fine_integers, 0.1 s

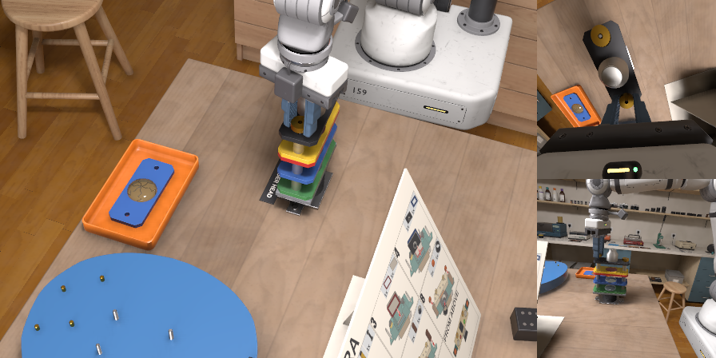R 560 -55 202, 0 0 -100, 30 96 1, 23. Camera 1325 142 1011, -61 -19 -76, -32 95 2
56010,-5503,20159,4688,31045,81,2305

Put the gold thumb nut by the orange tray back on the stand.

56048,-5545,19646,6572,30686,79,39
